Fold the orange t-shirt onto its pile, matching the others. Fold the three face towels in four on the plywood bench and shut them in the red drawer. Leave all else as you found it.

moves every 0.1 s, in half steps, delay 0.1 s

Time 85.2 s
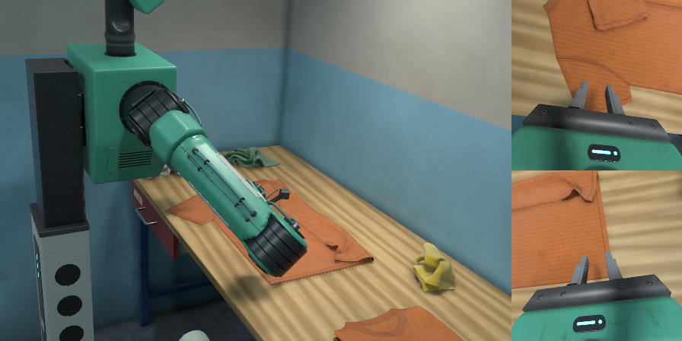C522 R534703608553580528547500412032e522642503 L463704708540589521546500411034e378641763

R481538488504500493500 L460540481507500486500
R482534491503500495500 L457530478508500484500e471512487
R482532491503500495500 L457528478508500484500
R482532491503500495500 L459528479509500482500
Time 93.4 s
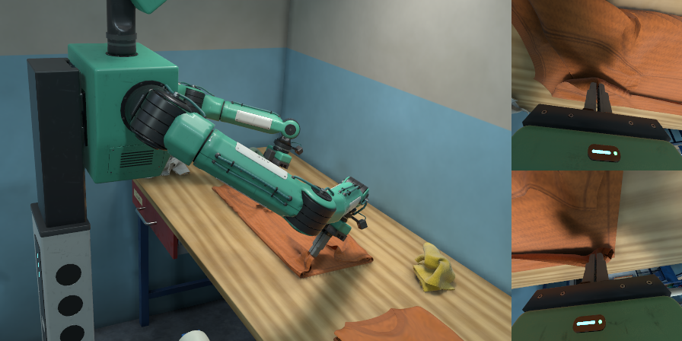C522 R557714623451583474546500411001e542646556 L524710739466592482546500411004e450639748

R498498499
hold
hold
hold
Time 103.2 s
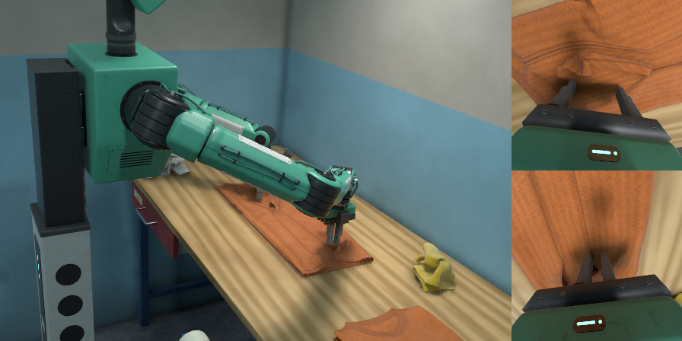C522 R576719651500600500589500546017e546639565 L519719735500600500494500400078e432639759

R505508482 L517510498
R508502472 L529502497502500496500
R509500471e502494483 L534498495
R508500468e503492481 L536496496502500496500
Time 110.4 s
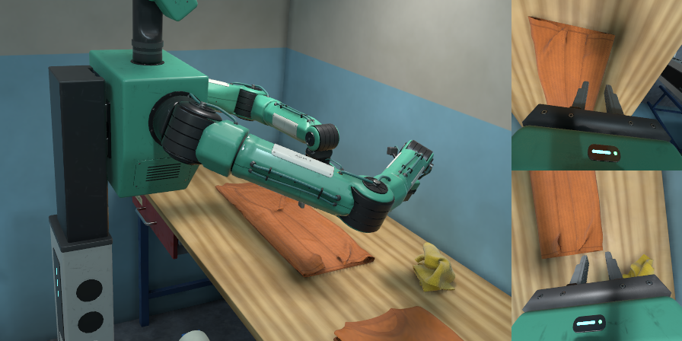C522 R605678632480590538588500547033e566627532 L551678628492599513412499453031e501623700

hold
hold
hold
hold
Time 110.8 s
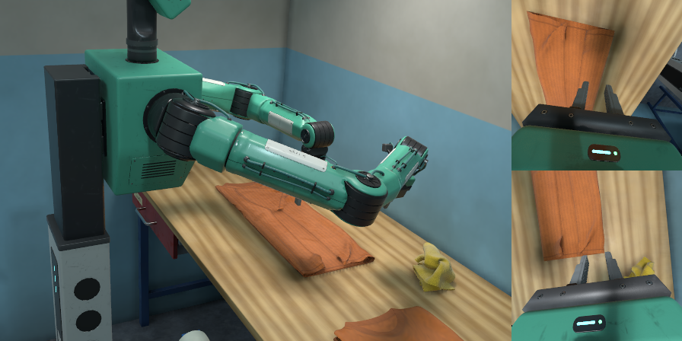C522 R603677634480591537588500547033e566627532 L549677630493599512412500453031e501623700

hold
hold
hold
hold
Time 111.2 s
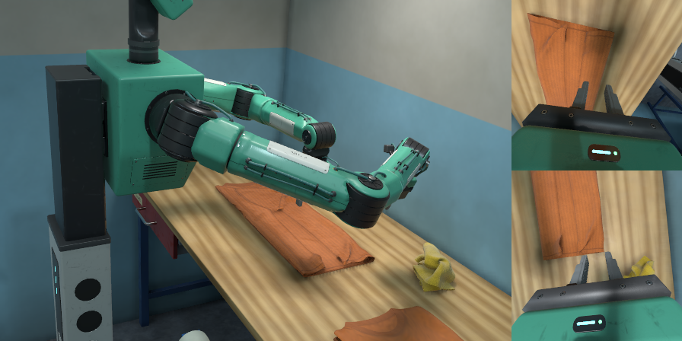C522 R603677633480591537588500547033e566627532 L549677630493599512412500453031e501623700

R498506499e501510507 L498506499e501510498
R497520501e501524507 L497520501e501522498
R497534501e501538507 L496536503e501538498
R497546501e501546507 L497546501e499546497
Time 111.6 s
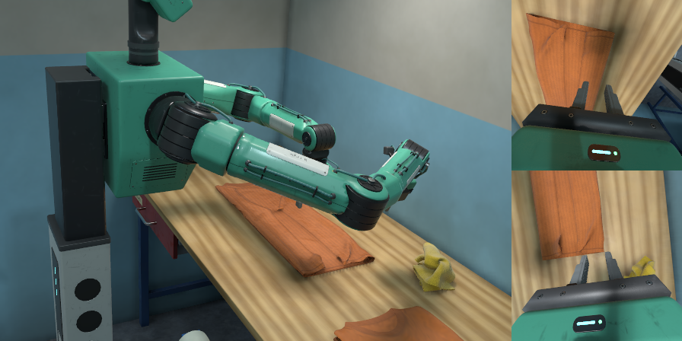C522 R603680633480591537588500547033e566629532 L549679629493599512412499453031e501625700

R497552501e499550506 L497552501e499550497
R497546501e499546506 L497546501e501546498
R496540500e501544507 L497542501e501544498
R496536500e502542505 L497538501e501542498
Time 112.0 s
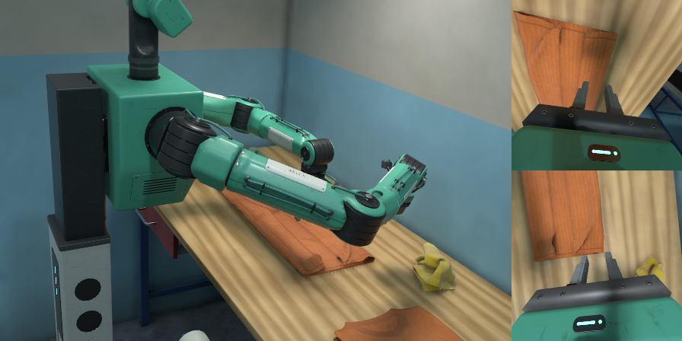C522 R604690633480591537588500547033e566639532 L549690630493599512412499453031e500635700

R497540501e501544507 L497540501e501544498
R497542501e501546507 L497540501e501544498
R497542501e501546507 L497542501e501544498
R497534501e502542505 L497534501e501540498
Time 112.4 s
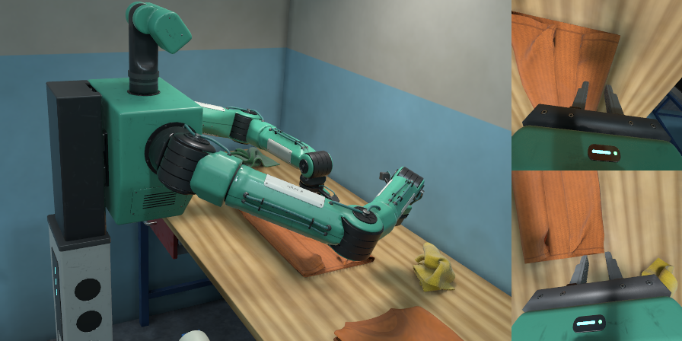C522 R603699633480591537588500547033e566648532 L549699630493599512412499453031e501645700

R497520501e502532505 L497522501e503530499
hold
hold
hold
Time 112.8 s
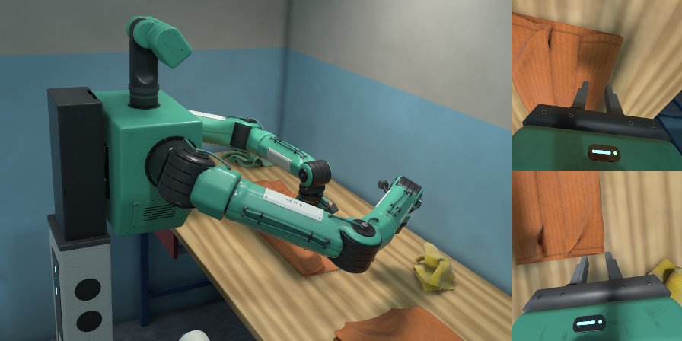C522 R603705633480591537588500547033e566655532 L549705630493599512412499453031e501651700

hold
hold
R496516503 L507516479504500502500
R493530505 L515530454507500504500
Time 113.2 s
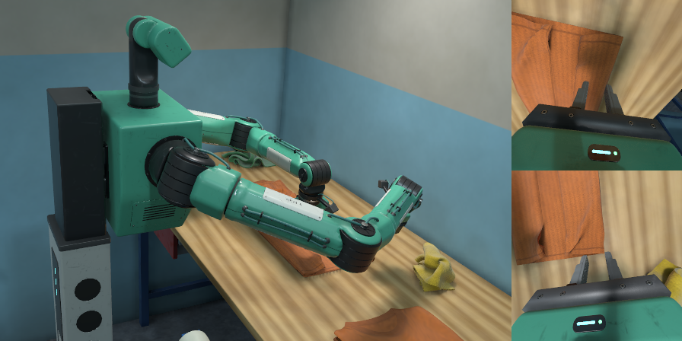C522 R603705633480591537588500547033e566654532 L549705630493599512412499453031e501651700

R493538505 L519538442511500506500
R493538505 L520538445512500504500
R493538510 L521538448510500503500
R493534510 L518534453508500502500
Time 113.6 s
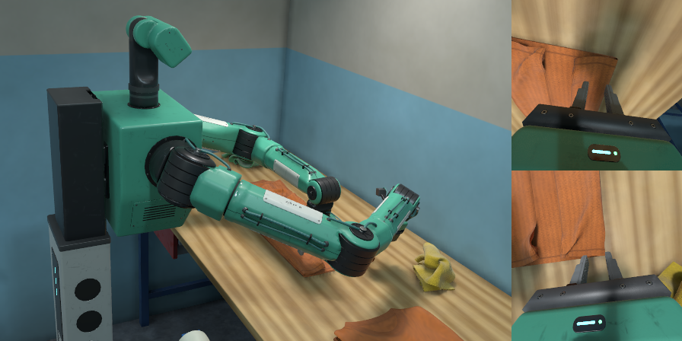C522 R603712634480591537588500547033e565658533 L554712619489598519412499453031e506653684

R493520505 L510520469
hold
hold
R497498501
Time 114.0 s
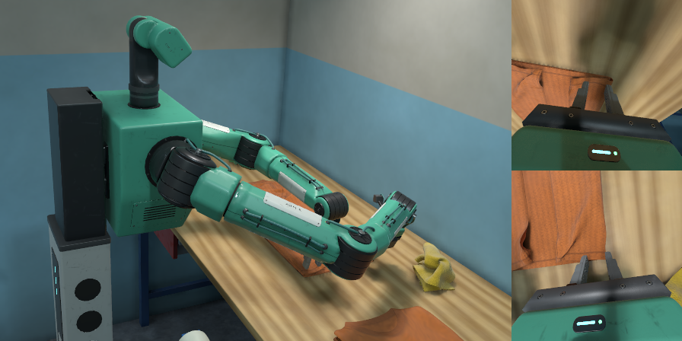C522 R602717635480591537588500547033e564660535 L557717612488597523412500453031e508655674

hold
hold
R498498499
R500498500
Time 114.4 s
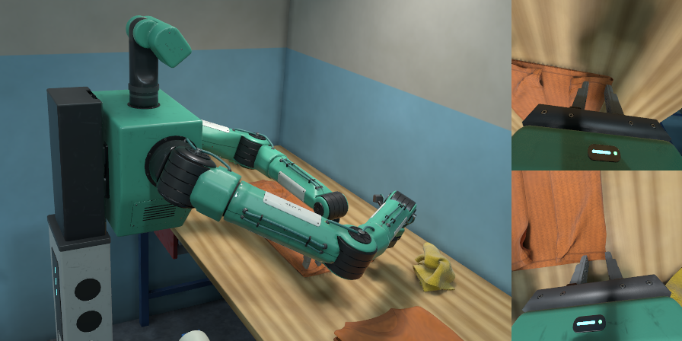C522 R602717635480591537588500547033e564660535 L556717612488597523412500453031e508655674

hold
hold
hold
R492506503 L495508504
R486514506 L495518506
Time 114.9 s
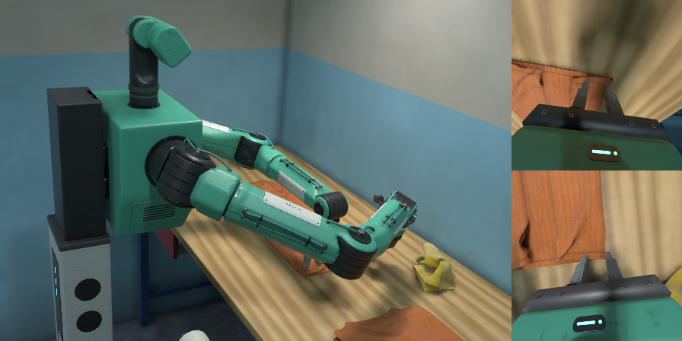C522 R602717635480591537588500547033e564660535 L556717612488597523412500453031e508655674

R485518508 L494520508
R485516508 L494520508
R485516508 L493520505
R486516506 L493518505
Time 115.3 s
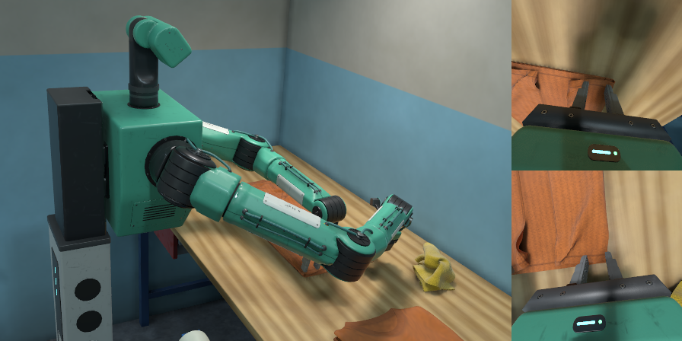C522 R600721637480591537588500547033e564662535 L556721614488597523412500453031e507657675

R489510503 L495510504
hold
hold
hold
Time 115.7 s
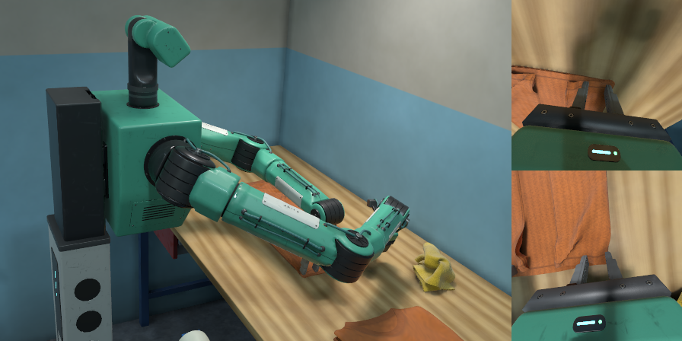C522 R598722637480591538588500547032e563663535 L555723614489597522411500453032e506658676

R495508502500500500494 L498506504502500501496
R493508501500500500490 L500506504502500501490
R494508499 L502506505
R494510499498500499495 L502506505500500500496
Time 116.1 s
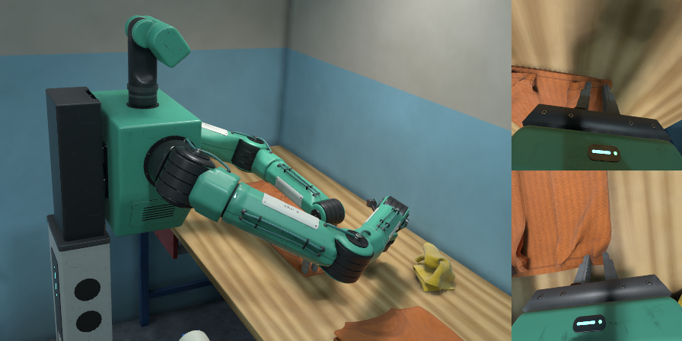C522 R598722637480590538588500547023e563663535 L555723614488597523411500454022e506658675

R492510498 L502506505
R492508498500500500495 L502506505500500500495
R492510498
R495510497499500502496 L503506504500500500496
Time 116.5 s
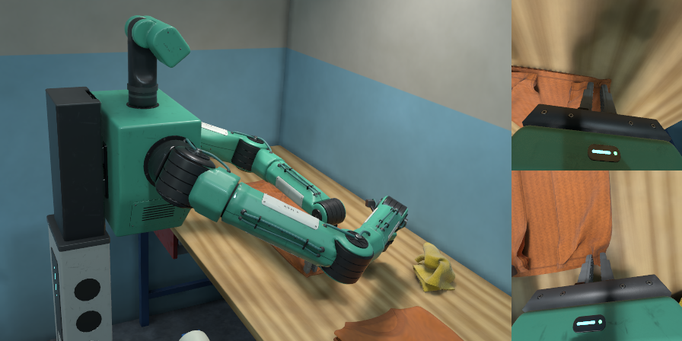C522 R597722637481590538588499547014e563663534 L556723615488597523411500454014e506658675

R493510496
R492510498497500501497 L502506505500500500497
R490508497 L503506506
L503506506500500500495
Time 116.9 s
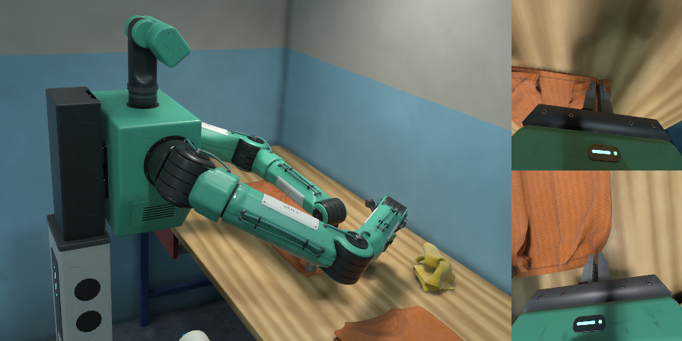C522 R597722637480590538588500547006e563663534 L557723615488597523411500454006e506658675

R493508496
R493508496 L503506504
hold
hold
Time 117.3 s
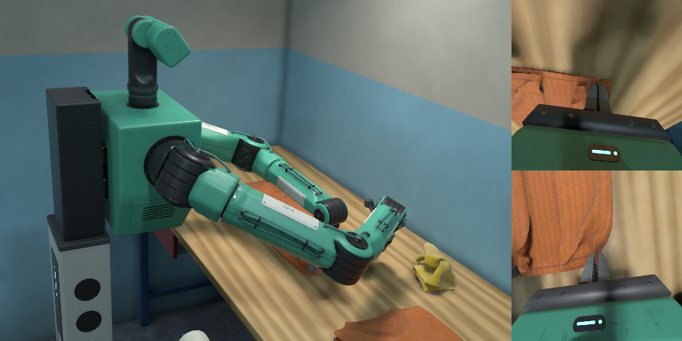C522 R596722637480590538588500547006e563663533 L557723615488597523411500454002e507658675

hold
L496502503500500500510
L495498502500500500518
L494494499
L492490498501500498513
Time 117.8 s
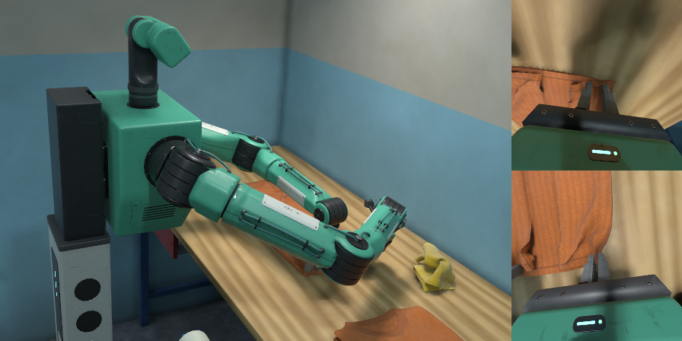C522 R596722637480590538588500547006e563663533 L557723615488597523411500454020e506658675

L488488496
L487490495500500500513
L487492495e503492499
L487492495
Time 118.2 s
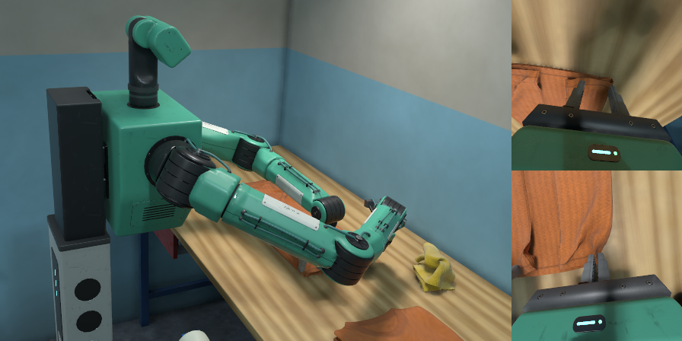C522 R596722637480590538588500547006e563663533 L555721614488597523411500454046e507657676

L490494497
hold
hold
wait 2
L497506501502500496500
